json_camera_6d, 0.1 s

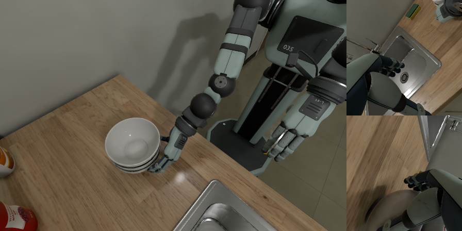R -49 115 507, -76 29 58, -4 87 -49, 81, tips 13 -10 103, 18 89 104, 4 91 105, -10 91 102. L 238 48 382, -2 61 79, 69 -57 45, 81, tips 13 10 103, 18 -89 104, 3 -89 105, -11 -90 102. Camera 521, 2 -61 -79
{"right": {"position": [-0.049, 0.115, 0.507], "rotation": [0.648, 0.397, 0.650, -0.043, 0.871, -0.489], "gripper": 0.081, "thumb": [0.013, -0.010, 0.103], "index": [0.018, 0.089, 0.104], "middle": [0.004, 0.091, 0.105], "ring": [-0.010, 0.091, 0.102]}, "left": {"position": [0.238, 0.048, 0.382], "rotation": [-0.727, -0.551, 0.409, 0.686, -0.568, 0.455], "gripper": 0.081, "thumb": [0.013, 0.010, 0.103], "index": [0.018, -0.089, 0.104], "middle": [0.003, -0.089, 0.105], "ring": [-0.011, -0.090, 0.102]}}

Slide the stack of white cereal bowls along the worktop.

{"right": {"position": [-0.081, 0.102, 0.515], "rotation": [0.654, 0.469, 0.594, -0.171, 0.856, -0.487], "gripper": 0.081, "thumb": [0.013, -0.010, 0.103], "index": [0.018, 0.089, 0.104], "middle": [0.003, 0.088, 0.106], "ring": [-0.011, 0.089, 0.103]}, "left": {"position": [0.238, 0.048, 0.382], "rotation": [-0.727, -0.550, 0.410, 0.686, -0.567, 0.456], "gripper": 0.081, "thumb": [0.013, 0.010, 0.103], "index": [0.018, -0.089, 0.104], "middle": [0.003, -0.089, 0.105], "ring": [-0.011, -0.090, 0.102]}}
